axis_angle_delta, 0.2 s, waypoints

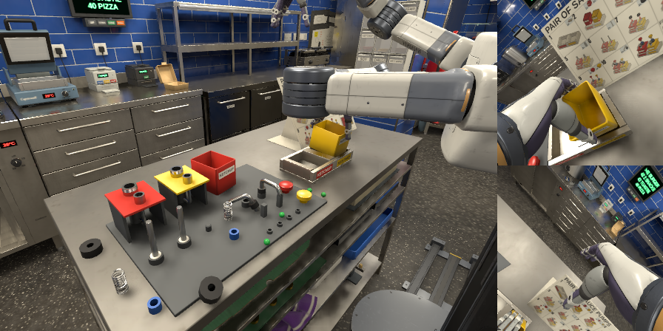R 623 -125 445, 0 0 -100, 100 0 0, 96, tips 15 -12 123, 21 106 124, 4 106 125, -13 107 122, -28 104 102. L 431 -91 123, 12 -11 -99, -95 28 -14, 96, tips 15 13 123, 21 -106 123, 4 -105 124, -13 -104 122, -28 -102 103. Base. Camera 233 792 421, 46 -77 -45, -86 -51 0

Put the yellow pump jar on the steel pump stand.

right position: 0.0 0.0 0.0
left position: 0.0 0.0 -0.2; rotation: 0.30 0.95 0.00 1.8; gripper: 8.9; thumb: 0.0 -1.8 0.4; index: 0.0 1.2 0.3; middle: 0.1 0.3 0.0; ring: 0.1 0.5 0.1; little: 0.0 -0.1 0.0
base: 0.0 0.0 0.0
